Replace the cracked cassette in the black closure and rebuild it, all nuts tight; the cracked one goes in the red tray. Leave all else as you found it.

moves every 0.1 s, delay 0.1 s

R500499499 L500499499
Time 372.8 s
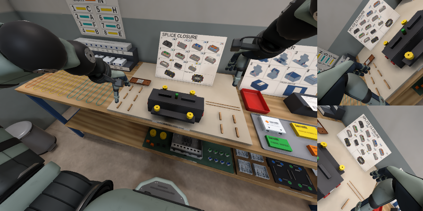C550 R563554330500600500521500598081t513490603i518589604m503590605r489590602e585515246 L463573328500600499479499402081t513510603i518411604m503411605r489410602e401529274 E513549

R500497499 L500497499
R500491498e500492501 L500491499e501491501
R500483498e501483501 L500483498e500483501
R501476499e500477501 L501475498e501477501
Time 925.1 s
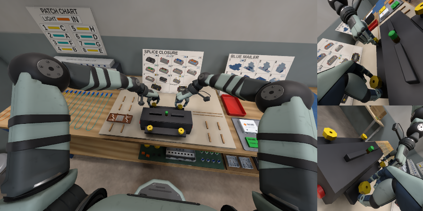C550 R531623353500600500400500493020t513517604i513562605m506536562r491533555e574548293 L491624357500600500413500451021t513484605i513438606m506463562r491466556e436535298 E506549

R499500499500496500500 L500500499500507500500
R498500499500492500500 L501500499500513500500
R498500499500494500500 L501501499500511500500
L500500499500505500500
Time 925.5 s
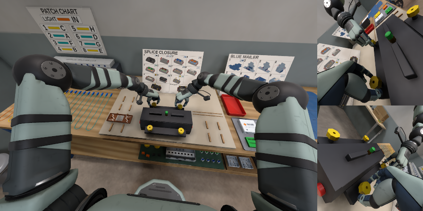C550 R531623354500600500401500487020t513517604i513562605m506536562r491533555e573549294 L491624357500600500408500462021t513484605i513438606m506463562r491466556e436536299 E506549

R500499498500499500500 L500499498
hold
hold
Rt500501500i500498500 Lt500498500i500503500
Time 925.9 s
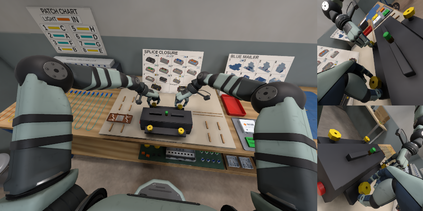C550 R531623353500600500401500485020t513517604i513562605m506536562r491533555e572550294 L491624357500600500407500464021t513484605i513438606m506463562r491466556e436537299 E506549

Rt500505500i500495500 Lt500494500i500506500
Ri500495500 Li500506500
Rt500504500i500495500 Lt500495500i500506500
Rt500501500i500499500 Lt500495499i500506499
Rt500511498i501488497m500500499 Lt502482495i503519494m500500498r500500498
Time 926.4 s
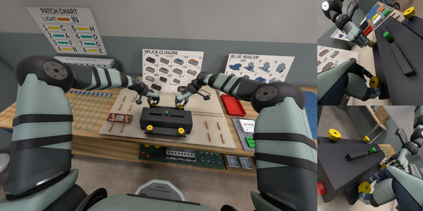C550 R531623353500600500401500485015t513520605i513558606m506536562r491533555e572550294 L491624357500600500407500464014t513479605i512443606m506463562r491466555e436537299 E506549

Rt502524492i503476491m500500497r500500498 Lt503470488i505530487m500500497
Rt504533485i506467484 Lt504466485i506533483r500500497
Rm500500497r500500497 Lt504465484i506534482m500500497
Rt504533485i507467484m500500497 Lt504466484r500500498
R500499498500501500500r500500498 L500499498500501500500m500500497r500500498
R500499498500506500500m500500497r500500498 L500499499500505500500r500500498
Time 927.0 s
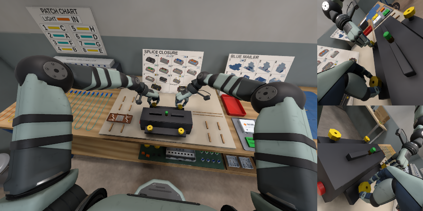C550 R531623353500600500401500485011t513523604i512556605m506537557r491533552e572550294 L491624357500600500407500464011t513478605i513444605m506463558r491466552e436537299 E506549

R500499498500511500500 L500499499500511500500
R500499499500513500500m500500497r500501498 L500499498500513500500m500500498r500499498
R500500499500512500500 L501499498500513500500
R500499499500511500500 L501499498500511500500
